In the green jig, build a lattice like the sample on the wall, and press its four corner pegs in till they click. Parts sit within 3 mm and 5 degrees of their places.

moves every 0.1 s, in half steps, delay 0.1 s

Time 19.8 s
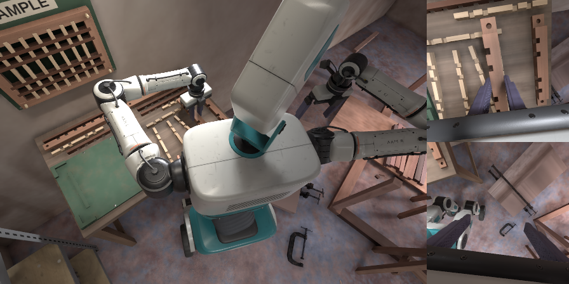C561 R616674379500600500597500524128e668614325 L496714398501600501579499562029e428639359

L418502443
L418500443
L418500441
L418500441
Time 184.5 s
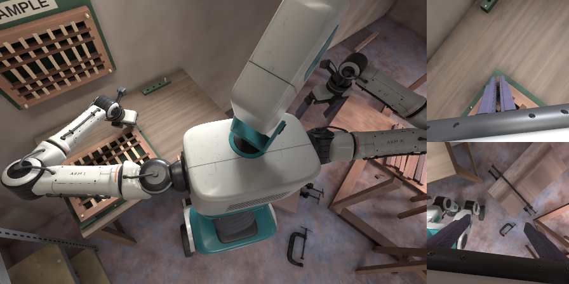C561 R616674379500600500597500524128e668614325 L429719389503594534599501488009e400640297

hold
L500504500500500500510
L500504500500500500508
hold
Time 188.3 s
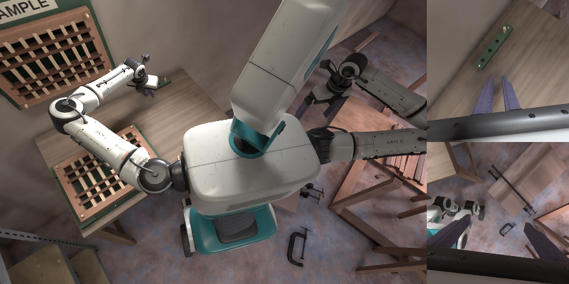C561 R616674379500600500597500524128e668614325 L447715437503594533599500488019e416636347

L534500597
L535500595
L533500595
L531502589502500500500
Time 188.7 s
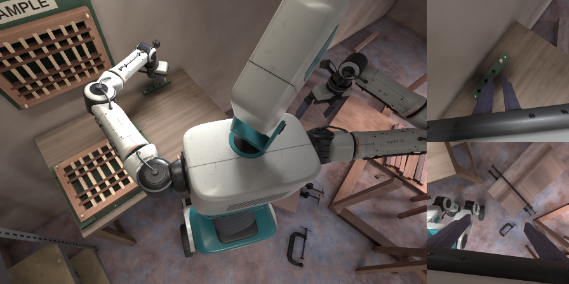C561 R616674379500600500597500524128e668614325 L455715458504594533599500488019e435639364

L523510562
L511516533
L501512514
hold
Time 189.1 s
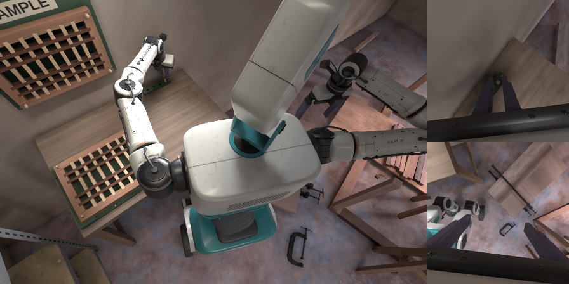C561 R616674379500600500597500524128e668614325 L459717467504594533599500488019e447644371

hold
hold
L498508502
L498516502
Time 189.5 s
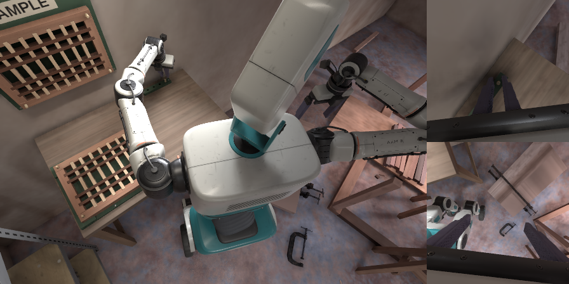C561 R616674379500600500597500524128e668614325 L458718468504594534599500488019e447644371

L500524500
L500526500
L500518500
hold
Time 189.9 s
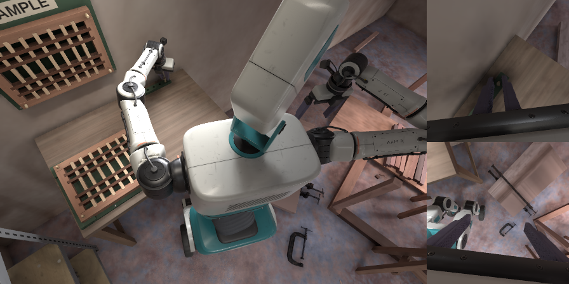C561 R616674379500600500597500524128e668614325 L458723468504594534599500488019e448647371

hold
L500498500500500498481
hold
L500500500500500500500
hold
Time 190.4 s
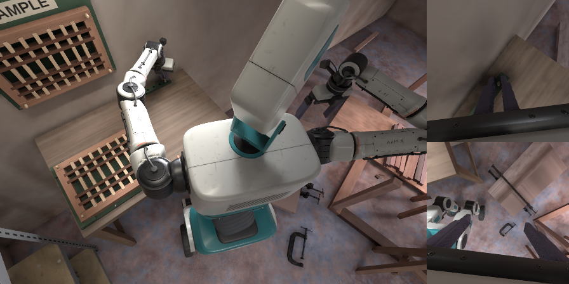C561 R616674379500600500597500524128e668614325 L458722468504594534599500488009e448647371

L500498500
L500476498500502500500
L501452492500506500500
L502446472500518500500e451458480
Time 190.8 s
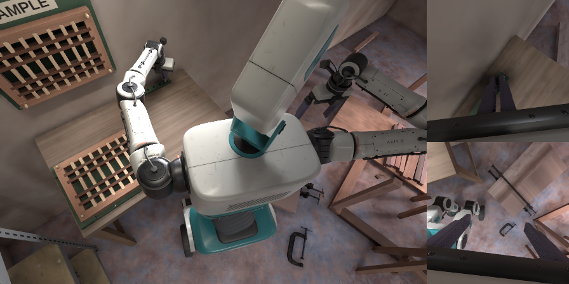C561 R616674379500600500597500524128e668614325 L458719467504594534599500487009e445644370

L506452450500532500500
L507468432498536500500
L508482424498538498500
L508494420498538498500
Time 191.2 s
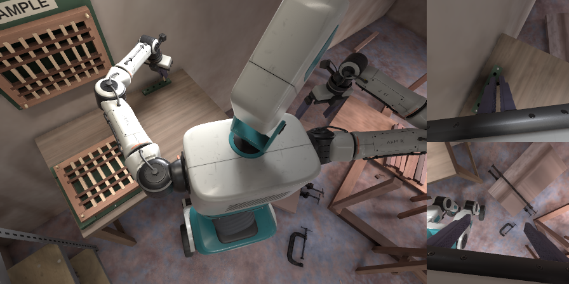C561 R616674379500600500597500524128e668614325 L460710456511594533594501465009e430638360

L508498418498538500500
L508500418498538500500e452496450
L508500420498538498500e456494448
L508502418498538498500
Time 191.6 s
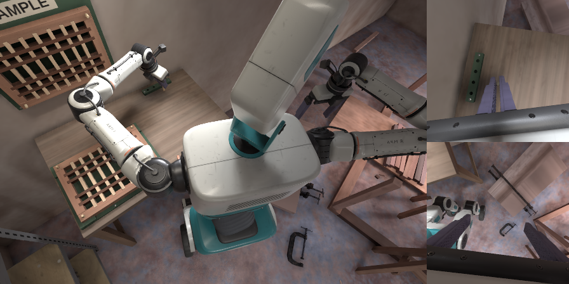C561 R616674379500600500597500524128e668614325 L461709438520594528580501440009e418637348

L508502418498538500500
L506502418498538500500
L506502418498538500500
L506502418500536500500
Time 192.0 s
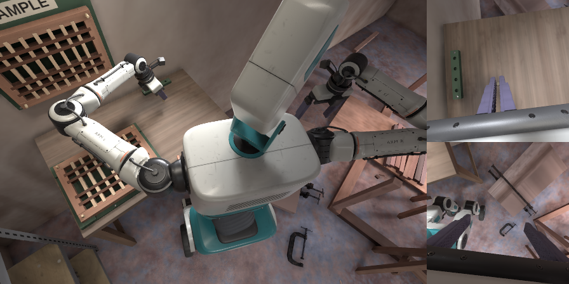C561 R616674379500600500597500524128e668614325 L463709420528594521559500419009e410638337

L506502418500536500500e478502454
L506500420498538500500e480498454
L506500420498538500500e483500459
L506502418498536500500e485504459
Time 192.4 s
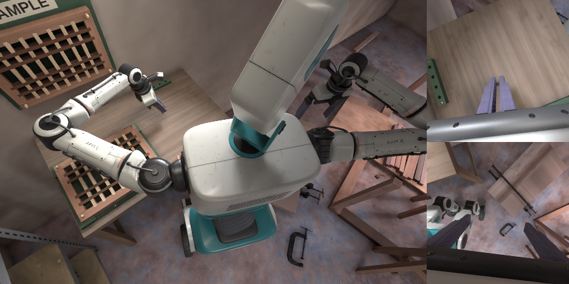C561 R616674379500600500597500524128e668614325 L464709402532594513534501406009e405638327

L506502418498536500500e487502459
L504500418498536500500
L504500420498536500500
L506500418498538500500
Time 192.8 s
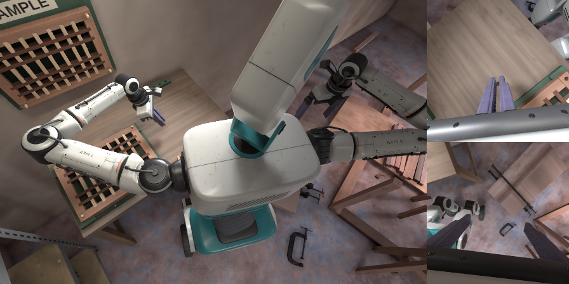C561 R616674379500600500597500524128e668615325 L465709383534594503506501400009e402639316

L504502418498538500500
L504502420500536500500
L504500420500536498500
L504500420498538500500
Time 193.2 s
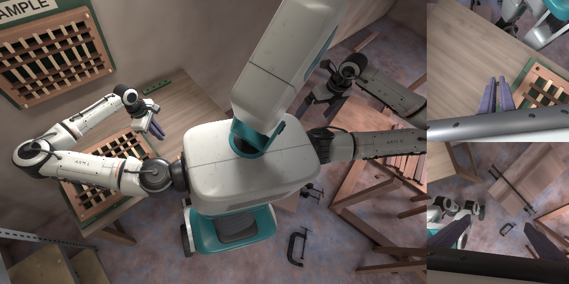C561 R616674379500600500597500524128e668614325 L466710365534594493478501403009e401640306

L504502418498538500500
L502504420498536500500
L502508424498534500500
L503516440498528500500
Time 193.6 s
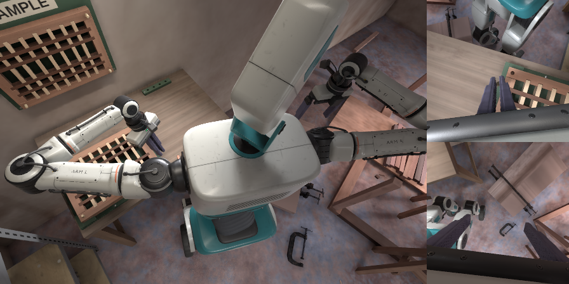C561 R616674379500600500597500524128e668614325 L467710347530594484451501413009e400641298

L501522458500520500500
L500514478500510500500
L500504494
hold
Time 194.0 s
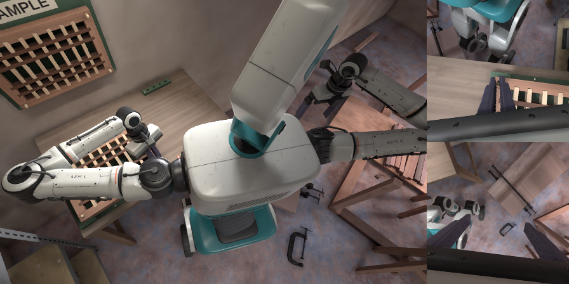C561 R616674379500600500597500524128e668614325 L467714339528594480440501420009e401642295

hold
L500504500
L500508500
L500510500
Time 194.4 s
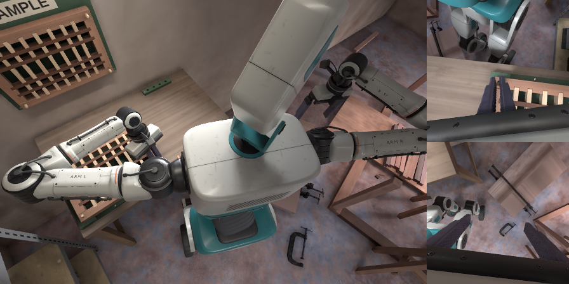C561 R616674379500600500597500524128e668614325 L467714339528594480440501420009e401642295

L500514500
L500522500
L500524500
L500516500
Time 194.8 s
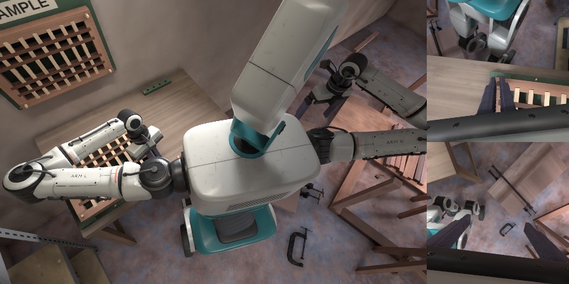C561 R616674379500600500597500524128e668614325 L467718339528594480440501420009e400643296

hold
hold
L500504500500500500510
L500504500500500500508
hold
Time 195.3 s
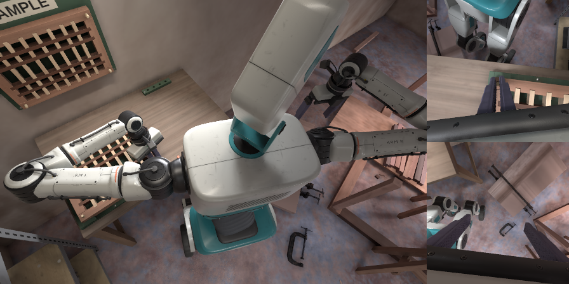C561 R616674379500600500597500524128e668614325 L467719339528594479440500420009e401643296

hold
L500500500
hold
L502490500
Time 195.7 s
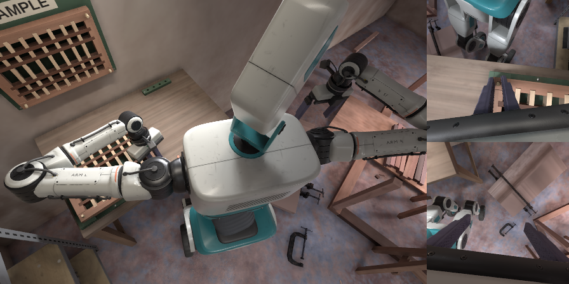C561 R616674379500600500597500524128e668615325 L467720339528594480440500420017e401643296

L504472498
L504470496
hold
hold
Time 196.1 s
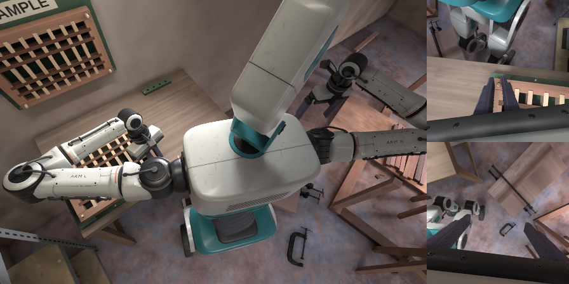C561 R616674379500600500597500524128e668614325 L468715338528594480440501420017e401642295

L500500500500500500483
hold
hold
hold
hold
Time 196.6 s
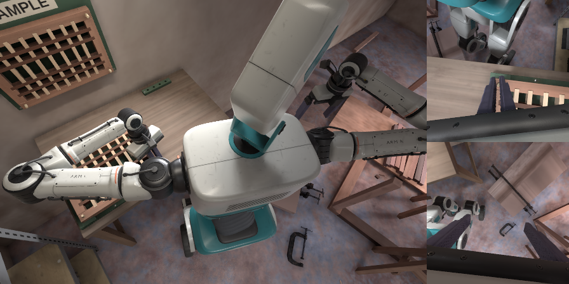C561 R616674379500600500597500524128e668614325 L468715338528594480440501420000e401642295

hold
L500502500
L500508500
L500516500
L500520500e498498504
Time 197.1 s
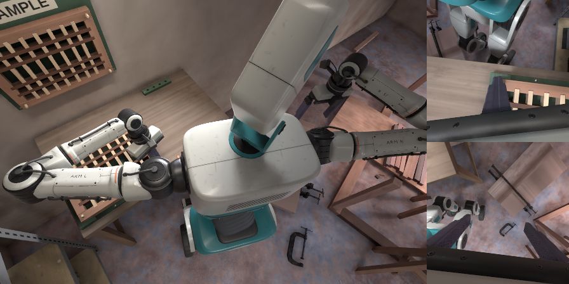C561 R616674379500600500597500524128e668614325 L468717338528594480440500420000e400643295

L500524500e498496506
L500532500
L500536498
L500534498
